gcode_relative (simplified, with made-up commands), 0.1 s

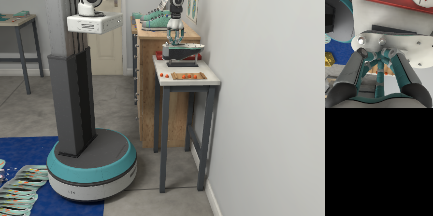R 495 236 970, 0 0 -100, 91 -42 0, 8, tips 0 -11 143, 10 -7 144, 11 7 144, -2 13 144, -13 1 144. Camera 830 -1531 1379, -20 88 -43, 97 23 3

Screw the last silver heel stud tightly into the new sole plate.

G91 G1 X0.3 Y-0.5 Z0.2 A0.3 B0.0 C-11.0 S7.8
